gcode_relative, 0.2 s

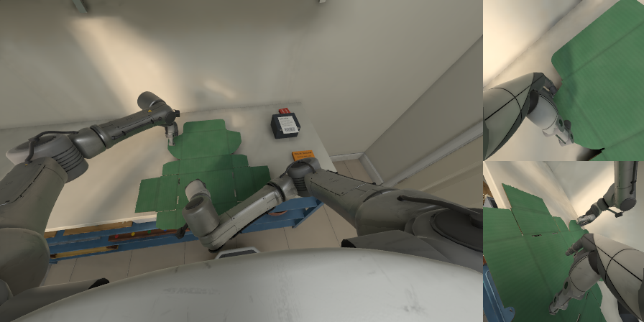R 394 106 847, 19 -18 -96, 88 47 9, 74, tips 9 -10 133, 16 112 134, 6 48 80, -11 43 71. L 708 239 828, -47 0 -88, -88 1 47, 28, tips 15 -20 122, 17 -81 123, 6 -47 81, -11 -44 72. Base. Head -8 56. Camera 127 -8 1478, 55 -8 -83, -14 -99 0

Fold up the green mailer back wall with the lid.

T1 G91 G1 X4.4 Y2.2 Z1.1 A-4.7 B-3.8 C5.1 S73.2
T2 G91 G1 X0.0 Y0.0 Z0.0 A0.0 B0.0 C0.0 S28.1
